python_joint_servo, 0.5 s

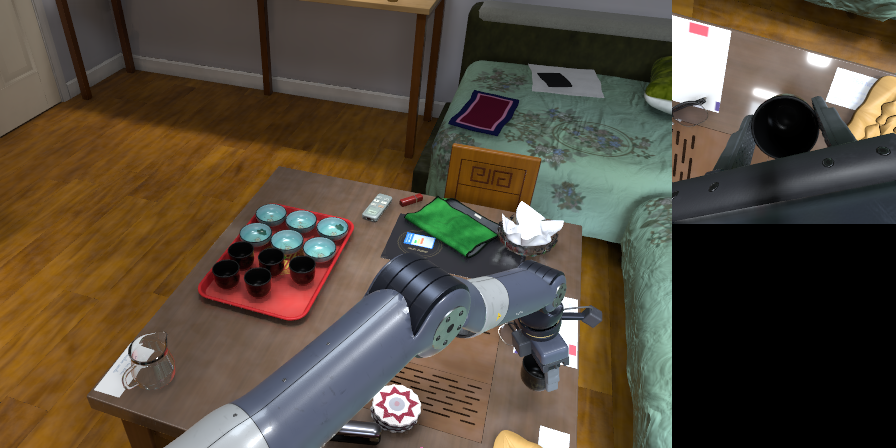R joints 14 85 27 -9 55 34, 744 -198 90, 19 -18 -97, -68 -73 0, 61. Torso joints 460. Base. Camera -30 -280 930, 65 46 -60, 58 -82 1
arm.servo_j([0.241, 1.486, 0.470, -0.160, 0.960, 0.588])
arm.gripper.move(0.061)
torso.move(0.460)
base.move(0.000, 0.000, 0.000)

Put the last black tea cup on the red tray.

arm.servo_j([0.072, 1.345, 0.725, -0.199, 0.871, 0.718])
arm.gripper.move(0.055)
